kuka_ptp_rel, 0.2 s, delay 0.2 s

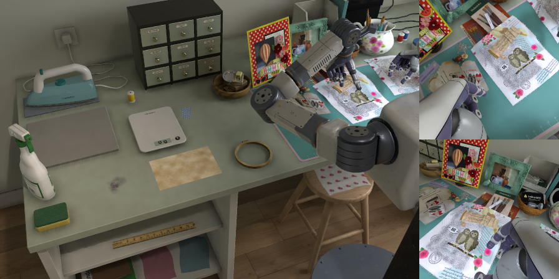R joints 81 85 -78 119 -80 50 -154, 474 -282 428, -10 43 -90, 97 23 0, 26, tips 15 18 124, 15 75 125, 6 44 74, -10 40 66, -22 39 60. L joints 76 16 -54 107 78 -110 84, 431 -28 481, -50 -20 -85, -87 10 48, 72, tips 15 12 123, 16 -105 124, 6 -44 74, -10 -40 66, -22 -39 60. Torso joints 533. Base. Camera -548 853 1344, 69 -26 -67, -35 -94 -1

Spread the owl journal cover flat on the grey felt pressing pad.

R: PTP_REL {A1 -0.10, A2 -0.01, A3 -0.08, A4 -0.01, A5 -0.07, A6 -0.14, A7 -0.03}
R: GRIP(26.5)
L: PTP_REL {A1 5.77, A2 -5.26, A3 -8.04, A4 -0.49, A5 -0.46, A6 -0.41, A7 5.31}
L: GRIP(71.7)
SET_torso({t1 0.9})
